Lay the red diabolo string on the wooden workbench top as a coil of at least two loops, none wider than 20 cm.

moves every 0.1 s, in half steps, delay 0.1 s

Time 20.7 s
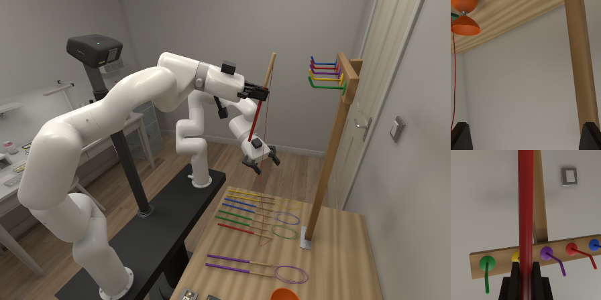C533 R525545396596529496507490599008e388579352 L540636422545542421589489545089e463589536

R505428525505490495500 L516512545535518513500
R502454514 L516514545536518515500
R501478508502496498500 L514514544536516515500
R502492502500498498500 L512512544533516512500e527488415
R500496500 L513508542531516512500e535498436
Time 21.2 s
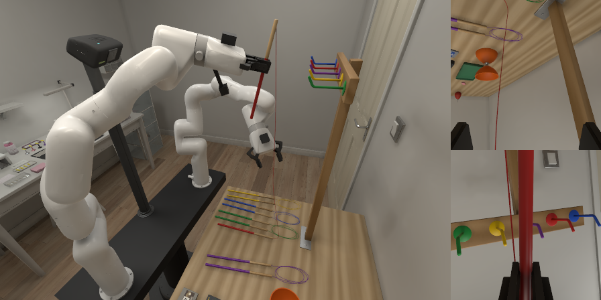C533 R526530401596527504499487599008e396580357 L544640434527569433595489528089e464581514

L512506544531516510500e550508470
L510508544535516511500e563518496
L514514548537516513500e571524499
L516514546537516513500e565524478
L514514544533514512500e550518460
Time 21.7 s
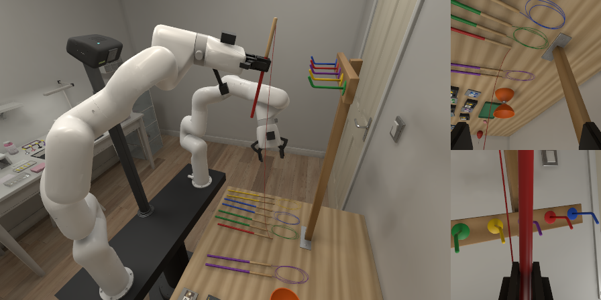C533 R526529401597526504499487599008e396580357 L547642446510587453599494510089e478584507

L511510538529512510500e535514452
L507506525521510507500e521510460
L504502513514506502500e511506475
Le504502488
hold
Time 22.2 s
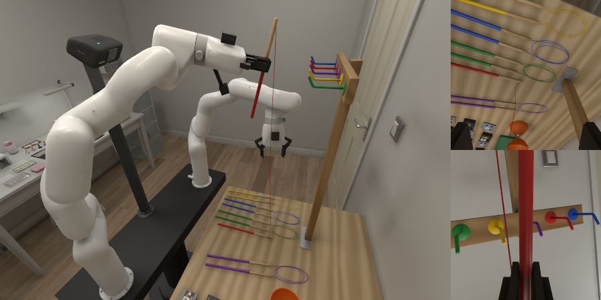C533 R526529401597526504499487599008e396580357 L550644454500596471600500500089e486587498

hold
hold
hold
hold
hold
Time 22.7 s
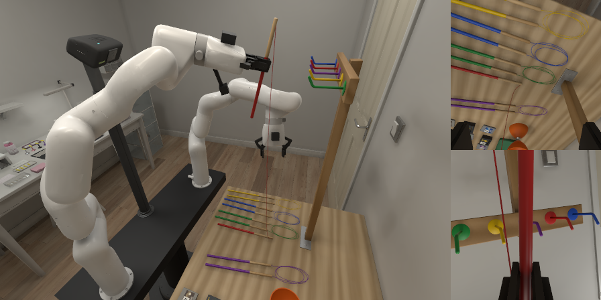C533 R526529401597526504499487599008e396580357 L550644454500596472600500500089e486587498

hold
hold
hold
hold
hold
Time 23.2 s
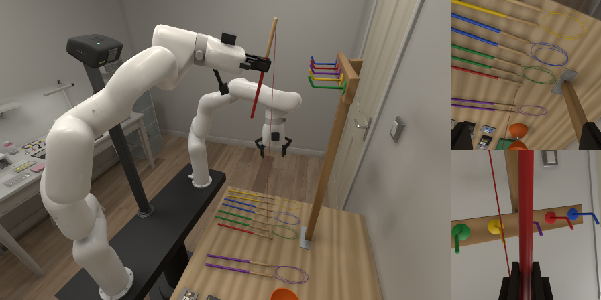C533 R526529401597526504499487599008e396580357 L550644454500596473600500500089e486587498

hold
hold
hold
hold
hold
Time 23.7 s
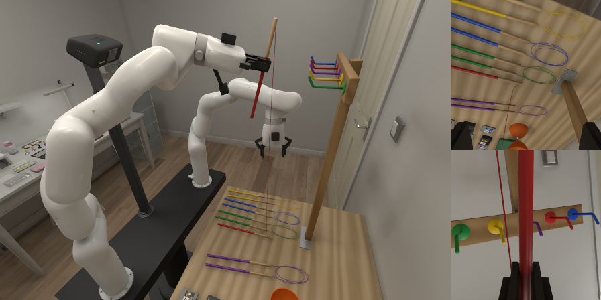C533 R526529401597526504499487599008e396580357 L550644454500596472600500500089e486587498

hold
hold
hold
hold
hold
